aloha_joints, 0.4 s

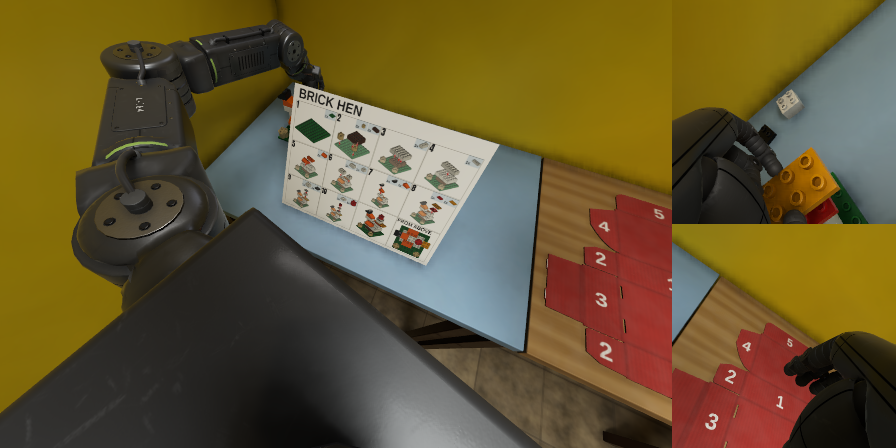R joints -3 115 17 120 -85 58 -139, 461 -332 1169, 0 0 -100, 100 0 0, 81, tips 13 -10 103, 18 89 104, 3 90 105, -11 90 102, -24 88 86. L joints 81 72 -90 72 83 -49 19, 564 520 953, -8 -7 -99, -96 -24 10, 17, tips 14 -19 91, 14 -59 91, 5 -38 54, -8 -35 48, -18 -35 44. Torso joints 747. Base. Head 40 61. Camera 102 43 1399, 36 31 -88, 65 -76 0
[1.408, 1.249, -1.576, 1.253, 1.447, -0.863, 0.325, 0.21, 0.014, -0.019, 0.091, 0.014, -0.059, 0.091, 0.005, -0.038, 0.054, -0.008, -0.035, 0.048, -0.018, -0.035, 0.044, -0.055, 2.002, 0.289, 2.091, -1.489, 1.019, -2.433, 1.00, 0.013, -0.010, 0.103, 0.018, 0.089, 0.104, 0.003, 0.090, 0.105, -0.011, 0.090, 0.102, -0.024, 0.088, 0.086, 0.747, 0.000, 0.000, 0.000, 0.705, 1.070]

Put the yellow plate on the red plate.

[1.379, 1.235, -1.581, 1.234, 1.452, -0.836, 0.328, 0.02, 0.014, -0.022, 0.089, 0.014, -0.054, 0.090, 0.005, -0.038, 0.054, -0.008, -0.035, 0.048, -0.018, -0.035, 0.044, -0.055, 2.002, 0.289, 2.091, -1.489, 1.019, -2.433, 1.00, 0.013, -0.010, 0.103, 0.018, 0.089, 0.104, 0.003, 0.090, 0.105, -0.011, 0.090, 0.102, -0.024, 0.088, 0.086, 0.747, 0.000, 0.000, 0.000, 0.704, 1.069]
